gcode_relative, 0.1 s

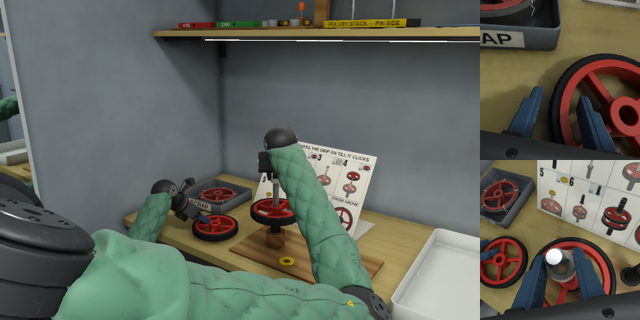R 924 128 245, 52 48 -71, 67 -74 0, 31. L 874 416 23, 71 -10 -70, -13 -99 0, 41. Base. Camera 11 -597 680, 68 66 -31, 69 -72 -2

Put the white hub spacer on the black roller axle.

T1 G91 G1 X-0.2 Y-0.1 Z-17.2 A0.0 B0.0 C0.0 S21.3
